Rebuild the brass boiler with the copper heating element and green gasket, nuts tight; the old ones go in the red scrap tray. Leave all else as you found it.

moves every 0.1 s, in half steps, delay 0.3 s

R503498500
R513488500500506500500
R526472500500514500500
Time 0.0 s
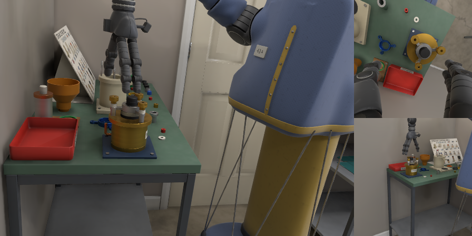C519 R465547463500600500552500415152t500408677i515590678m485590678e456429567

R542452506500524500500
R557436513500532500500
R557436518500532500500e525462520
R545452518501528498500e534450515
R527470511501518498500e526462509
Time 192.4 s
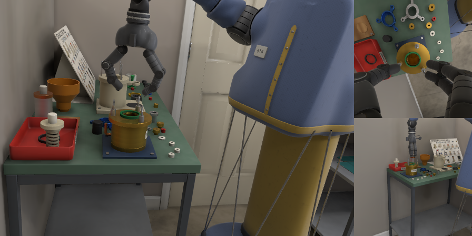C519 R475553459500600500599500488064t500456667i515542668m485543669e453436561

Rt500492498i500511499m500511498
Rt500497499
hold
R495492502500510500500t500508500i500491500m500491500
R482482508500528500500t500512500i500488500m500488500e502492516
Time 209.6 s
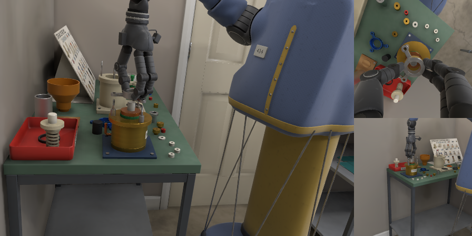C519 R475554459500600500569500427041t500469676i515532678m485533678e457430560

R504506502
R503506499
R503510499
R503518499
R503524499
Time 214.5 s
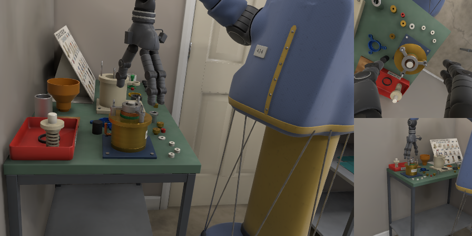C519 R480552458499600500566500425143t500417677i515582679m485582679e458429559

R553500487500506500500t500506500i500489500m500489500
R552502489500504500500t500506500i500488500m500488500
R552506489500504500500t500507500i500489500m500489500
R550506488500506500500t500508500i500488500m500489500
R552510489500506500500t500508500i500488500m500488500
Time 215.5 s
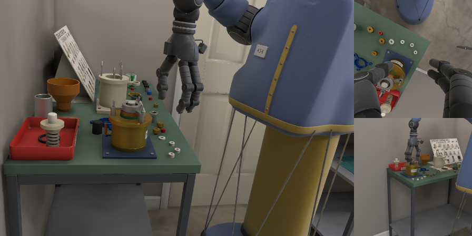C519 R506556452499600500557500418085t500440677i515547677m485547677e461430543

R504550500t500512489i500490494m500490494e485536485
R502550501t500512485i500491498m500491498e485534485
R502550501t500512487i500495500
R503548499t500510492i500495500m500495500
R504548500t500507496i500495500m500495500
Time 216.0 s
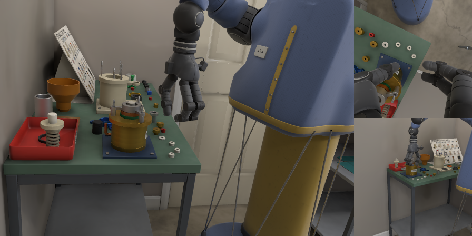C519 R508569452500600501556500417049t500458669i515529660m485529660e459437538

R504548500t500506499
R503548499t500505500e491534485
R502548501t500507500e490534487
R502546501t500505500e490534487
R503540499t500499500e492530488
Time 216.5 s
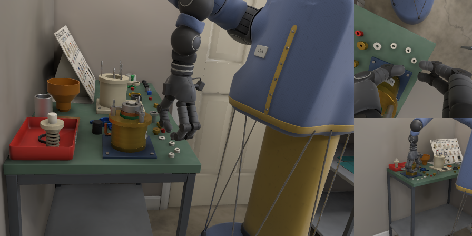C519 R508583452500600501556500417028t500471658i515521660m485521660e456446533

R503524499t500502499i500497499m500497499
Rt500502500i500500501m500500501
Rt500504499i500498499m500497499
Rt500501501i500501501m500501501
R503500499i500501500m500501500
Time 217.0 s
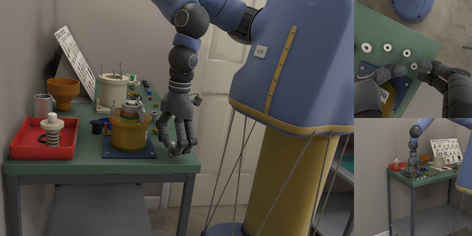C519 R508593452500600501556500417021t500476658i515520659m485519660e455453529

R503512499
R501524498
R501524498
R502518501
R504508502
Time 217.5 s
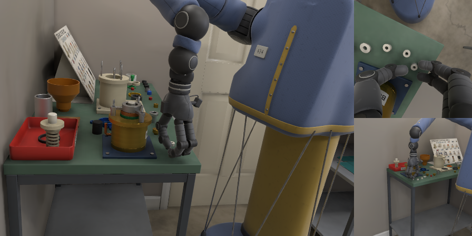C519 R508595452500600500556500417020t500478659i515520660m485520660e455454529

hold
hold
Rt500504500i500496500m500496500
Rt500505500i500495500
Rt500505500m500496500
Rt500504500i500495500m500496500
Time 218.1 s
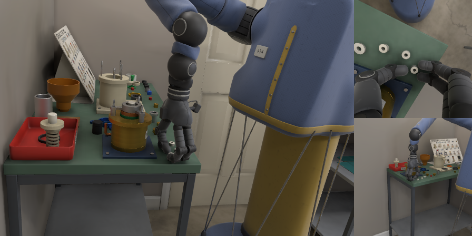C519 R508598452500600500556500417020t500478659i515521660m485520660e454458528

Rm500496500
Rt500499500i500499500m500500501
Rt500501499i500499500m500499500
Ri500499499
Rt500502499i500498499m500498499
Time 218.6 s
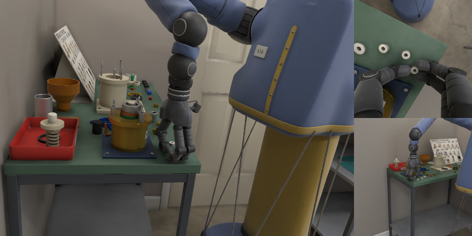C519 R508598452500600500556500417008t500484658i515514660m485514659e454458528

R503492499
R503482499
R503468499m500499500
R503456499500502500500e505472515
R502442501500504500500e507460520
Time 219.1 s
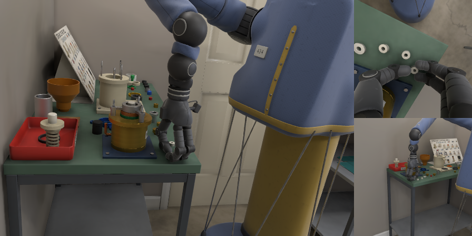C519 R508598452500600500556500417007t500484658i515513659m485513659e454457528

R500428500500508500500t500502500e508454527
R494420500500512500500
R485416500500514500500
R475420503502516501500t500502499i500498500m500498499
R467424502502518501500e504460543
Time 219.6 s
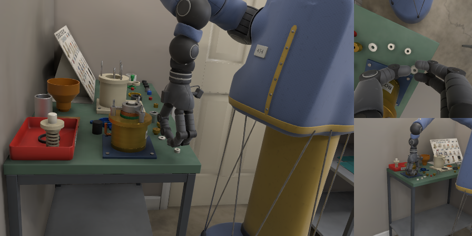C519 R507585452500600500553500415007t500484658i515513659m485513659e456448532

R455430503500520500500e505464545
R448436505500520500500
R439444505502520501500
R433452505502522501500
R428462507500522500500
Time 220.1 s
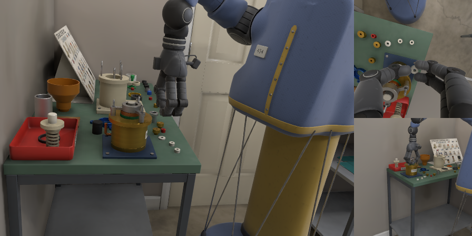C519 R499564453500600500539500408006t500485658i515513660m485513659e457437544

R425474508500522500500e492498536
R422486507501526503500e493502527
R426498506501528503500e489512521
R438512505499526502500e485522515
R450522505499524502500
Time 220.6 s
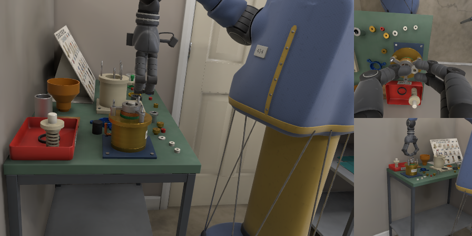C519 R480553455501600500520500402006t500485658i515513660m485513659e456433556

R471530503501522503500
R487530501501518503500
R498518499499510502500
hold
hold
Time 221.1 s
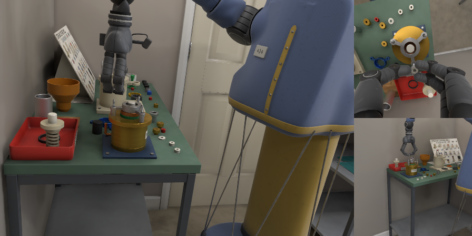C519 R464557456500600500496500400006t500485658i515513660m485513659e452438560

hold
hold
R502500501
R502502501
R502504501
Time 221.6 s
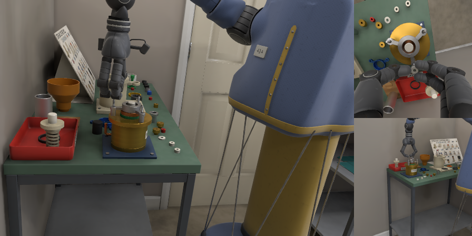C519 R463560457500600500491500400006t500485658i515513660m485513659e451440560

R503504499
R503504499
R503504499
R503506499
R502508501m500499500
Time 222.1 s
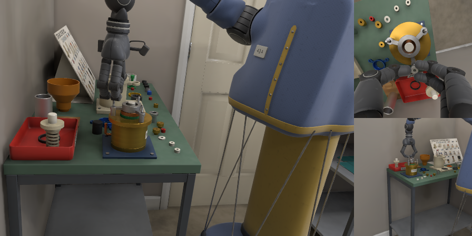C519 R463561457500600500491500400006t500485658i515513660m485513659e451441560

R502512501
R503516499
R503516499
R503510499
R503504499
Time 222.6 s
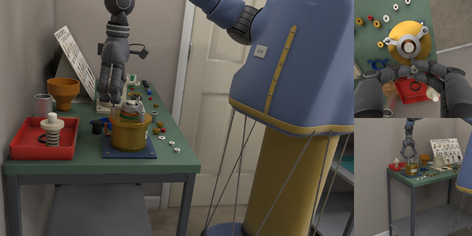C519 R463563457500600500492500400006t500485658i515513660m485513660e450442559

R503502499e502498496
Re502500496
hold
hold
hold
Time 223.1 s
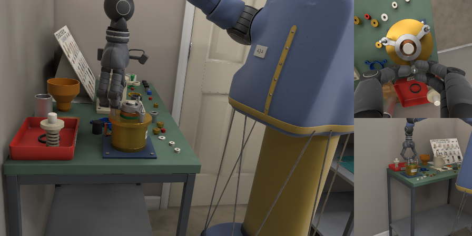C519 R463566457500600500491500400006t500485658i515513660m485513660e450444558

Rt500501500i500499500
Rt500501500i500499500m500499500
Rt500498500i500502500m500502500
Rt500497500i500503500m500503500
Rt500496500i500505500m500505500
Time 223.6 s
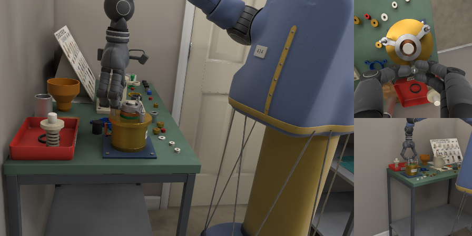C519 R463566457500600500491500400006t500485658i515513660m485513660e450444558

Rt500495500i500507500m500506500
hold
hold
Ri500501500
hold
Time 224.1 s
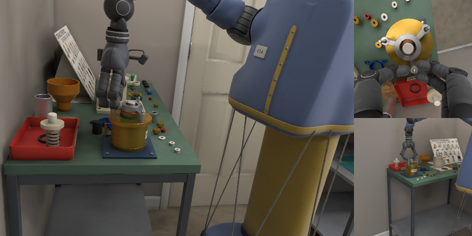C519 R463567457500600500491500400015t500480658i515517660m485517660e450444558

R502486501
R502470501
R504452500500492500500
R506442500500478500500
R514438502500452500500e523454507
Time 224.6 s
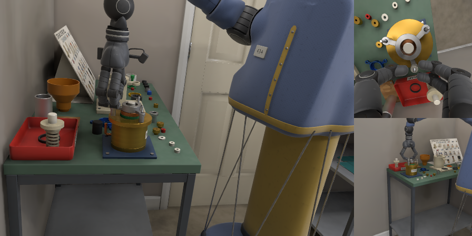C519 R463565457500600500491500400020t500478658i515521660m485520660e450443559

R529442508502422501500e527446507
R545452512502402501500e529448508
R564472518501392498500e525458508
R581492525501386498500e521468507
R594514528501384498500e516478498
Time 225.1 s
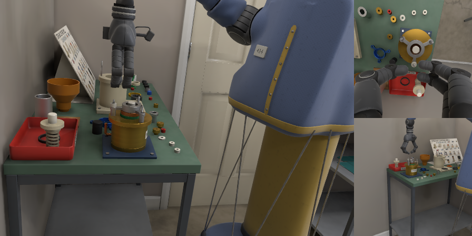C519 R467550458499600500536500407020t500478658i515521660m485520660e455432561

R598536529500384500500e509490489
R598560530500384500500e502502475
R593578527501386498500e496518462
R581594525501390498500e490534451
R565608520501392498500e482548443
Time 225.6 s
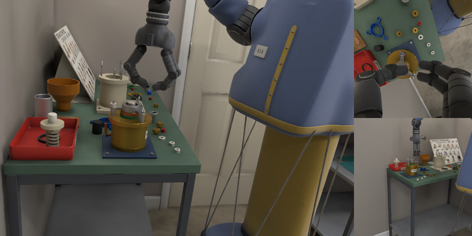C519 R490554465499600500599501487020t500478658i515521660m485520660e461423561

R546614515501398498500e480558438
R529608510501416498500e480562444
R514586503498450499500e479556461
R506556500498478499500
R504524502
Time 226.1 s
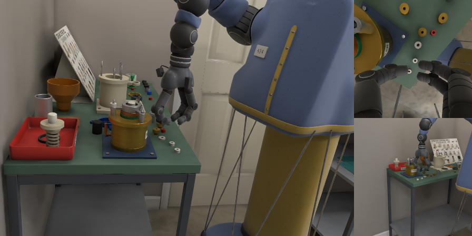C519 R507582470500600501565500576020t500478658i515521660m485520660e460432546

hold
R503496499
hold
hold
R501512498
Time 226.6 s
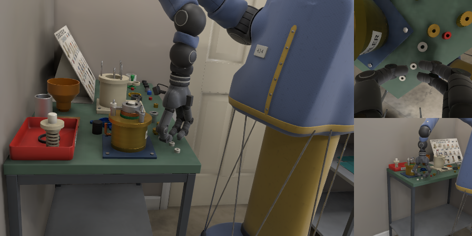C519 R508593471500600500552500585020t500478658i515521660m485520660e457440539

R501524498
R501526498
R503518499
R504508502
R504502502
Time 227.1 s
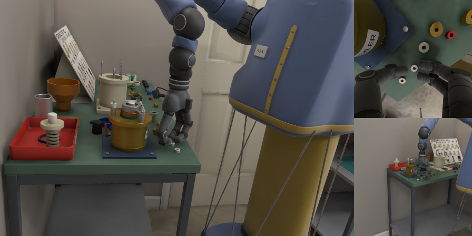C519 R508596470500600500552500585020t500478658i515521660m485520660e456443538

hold
Rt500500501m500501501
Rt500504501i500496501m500497501
Rt500505501m500496501
Ri500495500m500495500
Rt500503500i500495500m500495500
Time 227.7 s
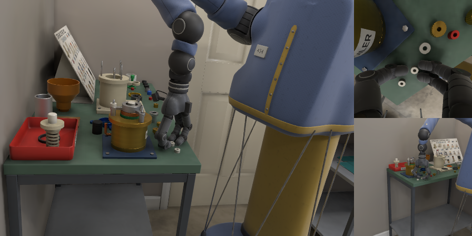C519 R507598470500600500552500585019t500478658i515520660m485520660e455445537

Rt500503500
Rt500500499i500499500m500499500
R502500501t500501499i500500499m500499499
R503492499
R503482499t500502500i500499500m500498500
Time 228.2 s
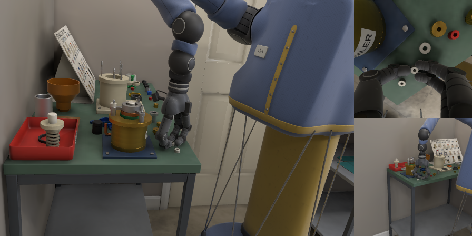C519 R507598470500600500552500585008t500484658i515514660m485514660e455445537

R504470500t500501500m500499500e505478513
R503460499500504500500e508472518
R499446497500510500500m500498500e511464526
R496434494500514500500
R488424487500518500500t500501499
